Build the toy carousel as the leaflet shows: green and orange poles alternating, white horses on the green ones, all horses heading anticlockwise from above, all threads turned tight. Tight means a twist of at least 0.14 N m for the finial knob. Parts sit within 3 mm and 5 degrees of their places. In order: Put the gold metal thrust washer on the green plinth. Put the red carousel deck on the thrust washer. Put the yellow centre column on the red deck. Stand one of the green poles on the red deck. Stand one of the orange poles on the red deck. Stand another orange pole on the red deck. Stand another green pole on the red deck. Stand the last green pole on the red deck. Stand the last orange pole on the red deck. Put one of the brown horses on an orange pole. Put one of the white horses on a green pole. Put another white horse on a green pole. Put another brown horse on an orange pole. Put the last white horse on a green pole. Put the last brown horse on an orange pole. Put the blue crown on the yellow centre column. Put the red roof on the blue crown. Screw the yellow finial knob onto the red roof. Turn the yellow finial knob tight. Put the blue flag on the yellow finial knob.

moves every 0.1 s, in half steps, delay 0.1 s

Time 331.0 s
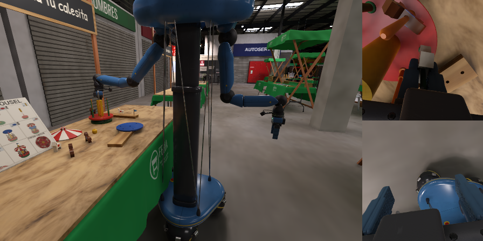C517 R655600510500600500462500407094e579538534 L330572595497600498455500589015e409516575

L500500500500500500510
L500500500500500500508
hold
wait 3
L500488500
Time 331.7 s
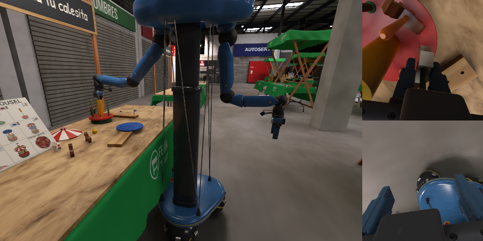C517 R655600510500600500462500407094e579538534 L330572595497600498455500589023e409516575

L500468500
L502446501
L502426501
L503420502
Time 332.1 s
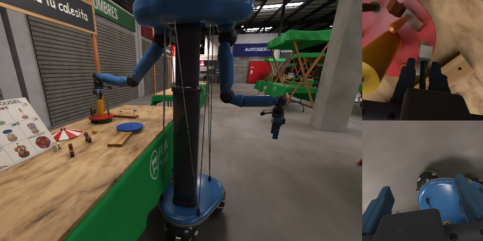C517 R655600510500600500462500407094e579538534 L330563595497600498455500589023e408515575

L503430502
L501446514498512499500
L495460535498534499500
L493470554501554498500
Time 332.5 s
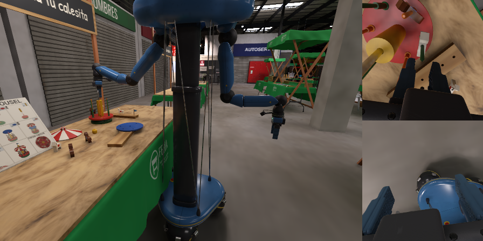C517 R655600509500600500462500407094e579538534 L330549597497600498462501592023e405512577

L494478571501572498500
L493482578500580500506
L494486576500584500500
L495492570501584498500
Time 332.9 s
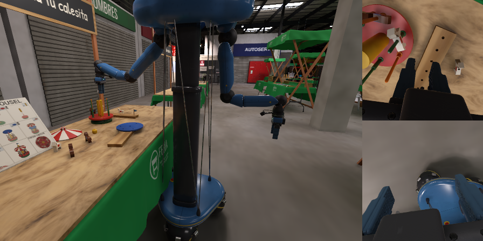C517 R655600510500600500462500407094e579538534 L329544613497600500516501599023e402506585

L494494564501582498500
L495498558500582500500
L501502552500584500500
L507508546500584500500
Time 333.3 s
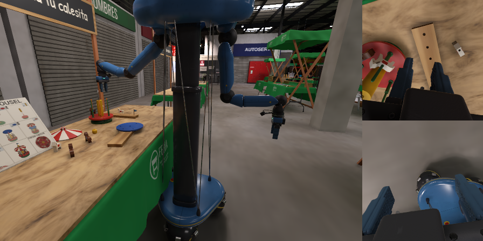C517 R655600510500600500462500407094e579538534 L328544627499600501572500569029e399499592

L513514540500584500500
L521524531500584500500
L527532525500582500500
L530540523500582500500
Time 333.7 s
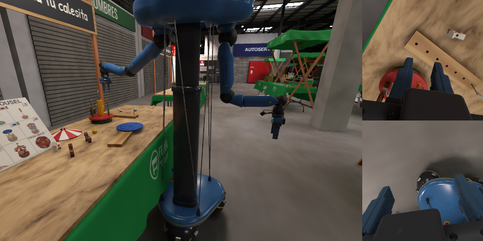C517 R655600510500600500462500407094e579538534 L331548635500600501599500512029e401499596

L536544522500584500500
L541548520500584500500
L544552520499584502500
L544556520499584502500
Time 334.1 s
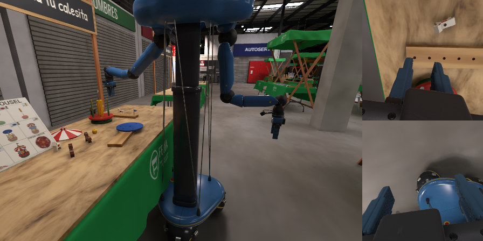C517 R655600510500600500462500407094e579538534 L339558640501600501587500450029e407505597

L547562519500584500500
L546568516500580500500
L544570517500574500500
L532562512500558500500
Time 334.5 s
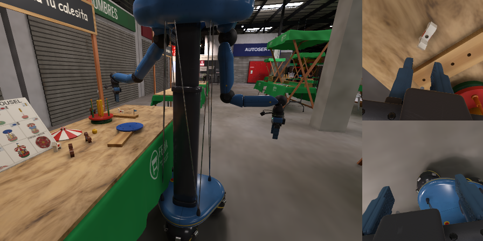C517 R655600510500600500462500407094e579538534 L348571644500600500547500412029e413510597

L519550507500536500500
L510532503502518501500
L504512500502506501500
hold
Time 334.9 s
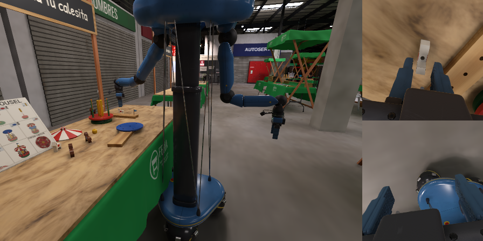C517 R655600510500600500462500407094e579538534 L353582646500600500517500402029e416513597

L500498500500500500500
hold
hold
hold
L499514497
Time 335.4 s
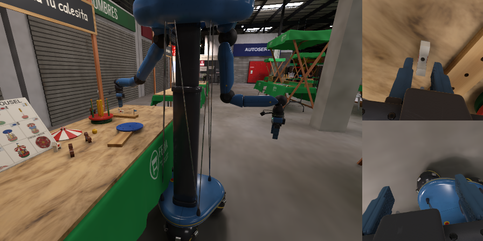C517 R655600510500600500462500407094e579538534 L353582646500600500517500401029e416513597

L501528498
L501534498500498500500
L500532500
L500528500
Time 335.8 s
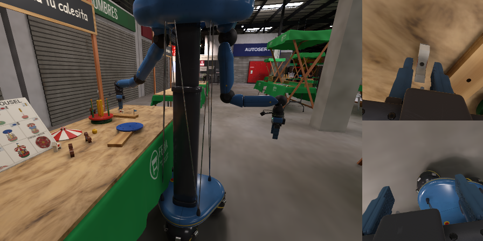C517 R655600510500600500462500407094e579538534 L354588645500600500518500402029e415511598

L500524500
L501522498
L501516498500500500470
L500508500
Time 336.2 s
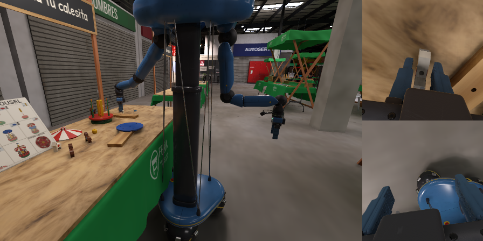C517 R655600510500600500462500407094e579538534 L354594645500600500518500402029e414510599

hold
hold
L500500500
hold
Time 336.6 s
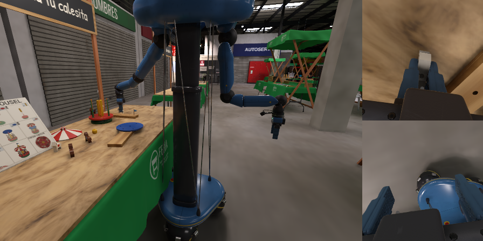C517 R655600510500600500462500407094e579538534 L354594645500600500518500402015e413509599

L500498500
L501484503
L503466507500498500500
L510448522500488500500
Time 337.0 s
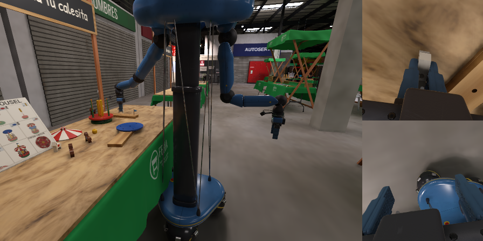C517 R655600510500600500462500407094e579538534 L354591646500600500519500402015e415511599

L517436541500474500500
L524428557498460499500
L526426565498450499500
L528428570500442500500
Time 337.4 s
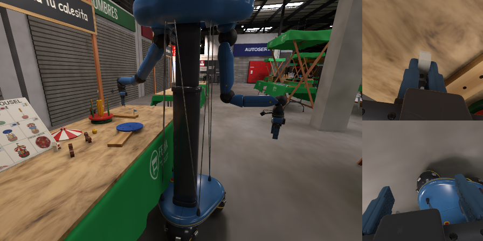C517 R655600510500600500462500407094e579538534 L358575658500600500546500411015e417509604

L528428570500438500500
L529428569501436498500
L528428570501432498500
L528428570500432500500
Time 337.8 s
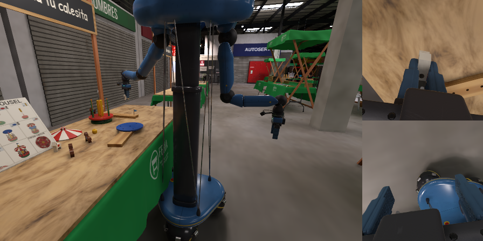C517 R655600510500600500462500407094e579538534 L364560673500600500583500443015e417501614

L526428569500436500500
L524434561500444500500
L521442555500452500500
L515456542500468500500
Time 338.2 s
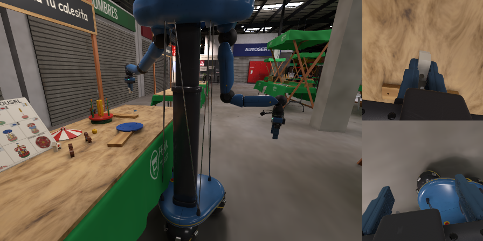C517 R655600510500600500462500407094e579538534 L369545687500600500599500484015e418489624

L510470527501482498500
L504484512
hold
hold
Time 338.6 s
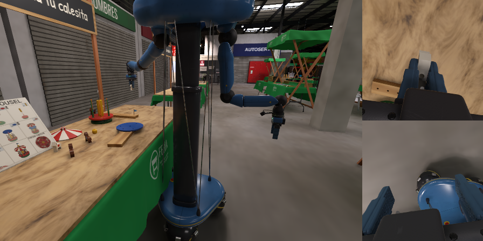C517 R655600510500600500462500407094e579538534 L371541691501600500600500492015e417484626

hold
B499499504
B497495517
B493490534
B490486549
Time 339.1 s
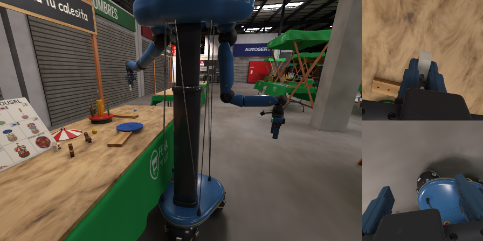C517 R656600514500600500466500406094e580538536 L366542685500600500600500495015e414484619

B488484558
B487482562
B488483560
B490486551
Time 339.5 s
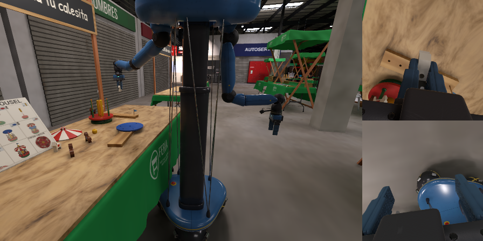C517 R663600532500600500483500401094e584538541 L347541649501600500599499513015e406484592

B493490538
B496494522
B498499512
B498504517
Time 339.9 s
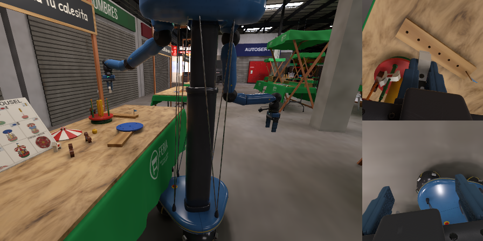C517 R665600543500600500493500400094e585538544 L339541628500600501597499523015e403484581

B497507533
L495502497500498500500 B496510549
B494512558
B493513562
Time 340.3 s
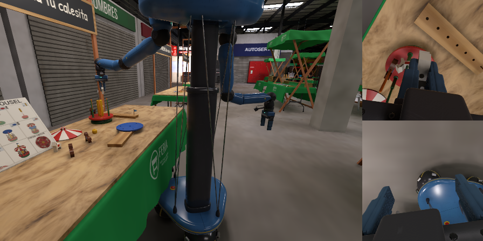C517 R658601558500600500505500400094e577538549 L324541604500600500594500535015e392484561

B494512559
B495510552
B497507539
B498504521
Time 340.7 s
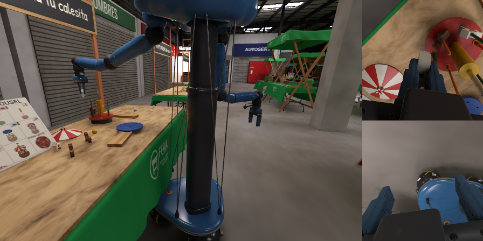C517 R644600576501600500522500402094e567538554 L307541565500600500586500550015e383484536

hold
hold
hold
hold
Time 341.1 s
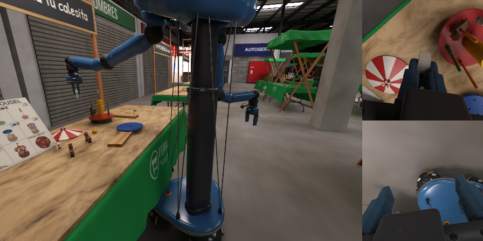C517 R643600578500600500524500403094e567538554 L307541560500600500585500552015e382484535

hold
L511508497500492500500
L529516499500484500500
L551526505500468500500
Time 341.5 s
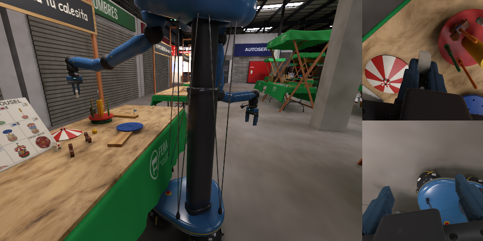C517 R643600578500600500524500403094e567538554 L308542560500600500583500556015e385490534

L564530510500454500500
L565528516500452500500
L557524518501458498500
L540518522501476498500
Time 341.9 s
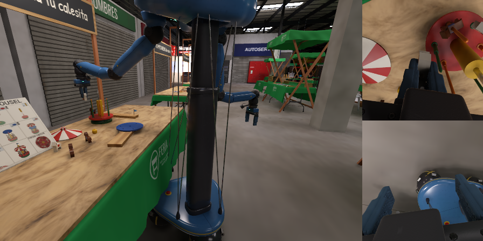C517 R643600578500600500524500403094e567538554 L321548563499600500561500579015e396505534

L523512521499492497500
L511504513500498500500
hold
L500500500500500500500
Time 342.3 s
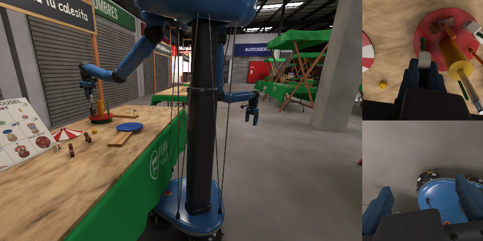C517 R643600578500600500524500403094e567538554 L326550566500600500555500584015e398507535

hold
hold
hold
hold
L501506498
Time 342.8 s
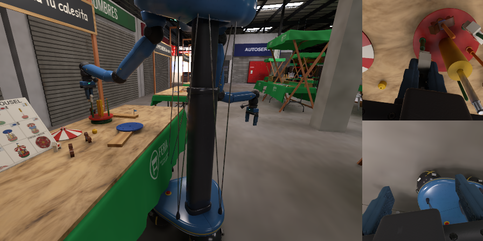C517 R643600578500600500524500403094e567538554 L326550566500600500555500584015e398507535

L501512498
L501518498
L500524500
L500540500
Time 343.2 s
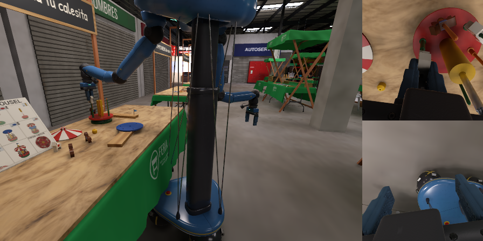C517 R643600578500600500524500403094e567538554 L326555566500600500555500584015e398508535

L500556500
L500562500
L500560500
L500548500
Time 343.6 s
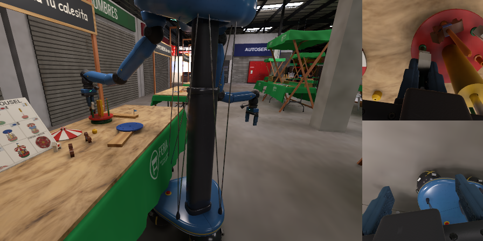C517 R643600578500600500524500403094e567538554 L326568566500600500555500584015e399508535

L502530501
L502512501
L501504498
hold
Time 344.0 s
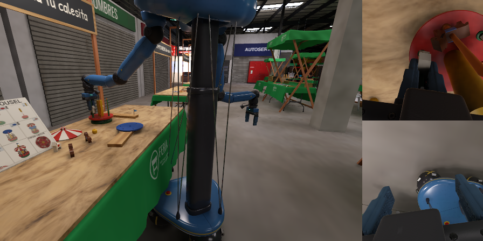C517 R643600578500600500524500403094e567538554 L326572566500600500555500584015e399509535

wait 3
L500500500500500500510
L500500500500500500508
hold
hold
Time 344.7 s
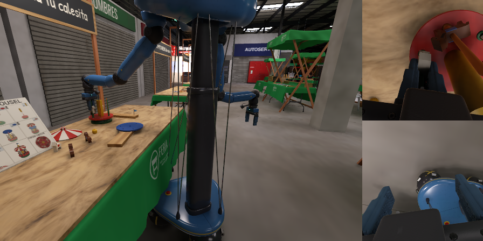C517 R643600578500600500524500403094e567538554 L326572566500600500555500584015e399509535

hold
hold
hold
hold
L500488500
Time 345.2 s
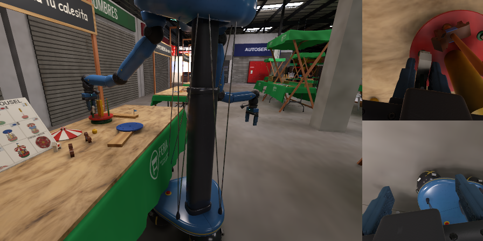C517 R643600578500600500524500403094e567538554 L326572566500600500555500584023e399509535

L500470500
L500448500
L500428500
L500422500
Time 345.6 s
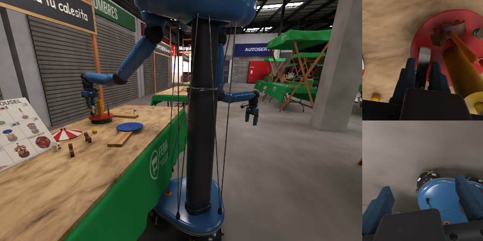C517 R643600578500600500524500403094e567538554 L326564566500600500555500584023e399509535

L501428498
L500446488
L500464472
L504484447
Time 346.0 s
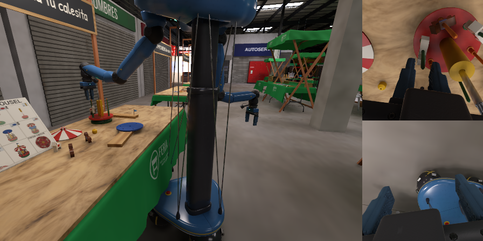C517 R643600578500600500524500403094e567538554 L326550564500600500555500584023e398508534

L507502418
L507516399501500498506
L507524395
L512530395498502499500
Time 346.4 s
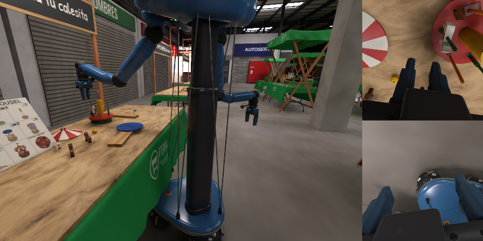C517 R643600578500600500524500403094e567538554 L327551546500600501555499584023e402515523

L513534398498504499500
L523536404500506500500
L537536412500508500500
L551538416497508501500
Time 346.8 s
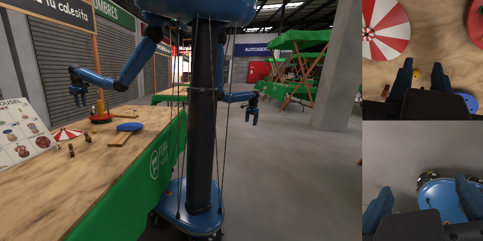C517 R643600578500600500524500403094e567538554 L332558524500600501558499581029e410522513

L556536415497506501500
L556536415500504500500
L554538414500504500500
L553538413
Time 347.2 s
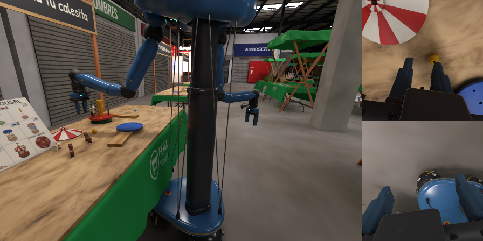C517 R643600578500600500524500403094e567538554 L345567505500600501562500579029e423530506

L553540413
L550542418
L545542425
L535536442
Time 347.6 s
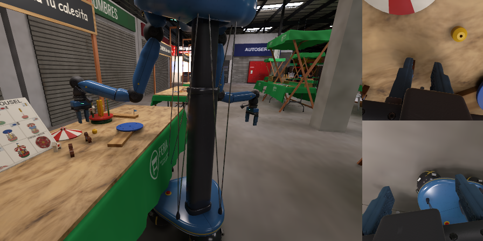C517 R643600578500600500524500403094e567538554 L356576486500600501562500578029e434534502

L523532462
L510522480
L503510495
L500502500
